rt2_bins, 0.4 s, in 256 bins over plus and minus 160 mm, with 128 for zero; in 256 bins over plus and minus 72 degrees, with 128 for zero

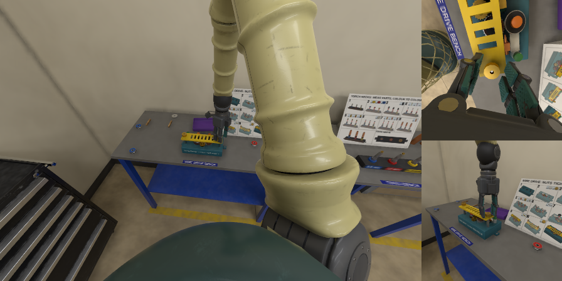R 581 -437 132, -1 0 -100, 35 -94 -1, 42. Base. Head -35 45. Camera 117 -48 702, 58 -40 -71, -57 -82 0

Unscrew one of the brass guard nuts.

0 129 128 128 128 128 128 214 128 128 128 128 128
